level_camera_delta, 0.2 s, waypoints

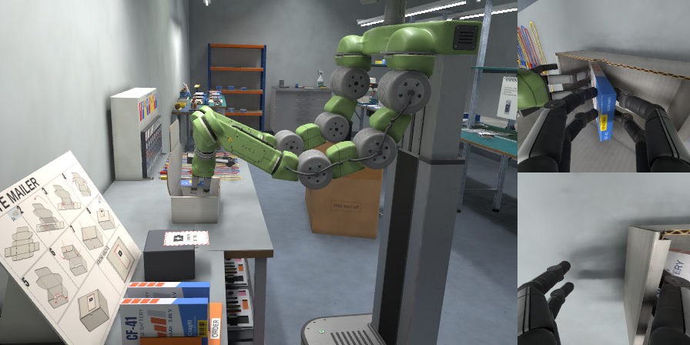R -194 450 1433, -7 99 8, 5 8 -100, 95, tips 18 -56 147, 18 55 147, -18 56 147, -18 -56 147. L -176 385 1274, -19 81 56, 4 57 -82, 17, tips 19 17 146, 18 -16 147, -18 -16 146, -18 17 147. Base. Camera 478, 1 26 97, 100 -3 0

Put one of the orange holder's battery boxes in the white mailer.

R500500500500500500501t500500500i500500500m500501500r500500500 L500512505488503494506t500506500i500494500m500493500r500504499 B500500500
